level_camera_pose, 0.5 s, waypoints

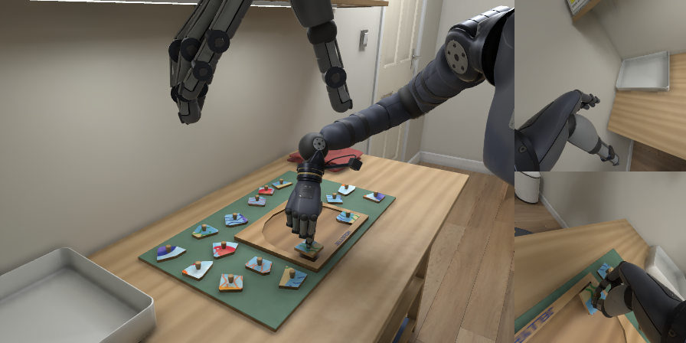R 119 488 779, 0 100 0, -28 0 -96, 1, tips 16 34 125, 16 58 126, 7 44 67, -10 42 59, -22 41 53. L 8 60 301, 0 100 0, 99 0 12, 96, tips 15 12 123, 21 -106 124, 4 -106 125, -13 -107 122, -28 -104 102. Base. Camera 543, 0 37 93, 100 1 0
R530622445500600500472500404001t500500500i500500500m500500500r500500500l500500500 L502515325500600500599500512096t500500500i500500500m500500500r500500500l500500500 B500500500

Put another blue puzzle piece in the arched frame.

R530623445500600500475500403001t501507498i501493498r500499501
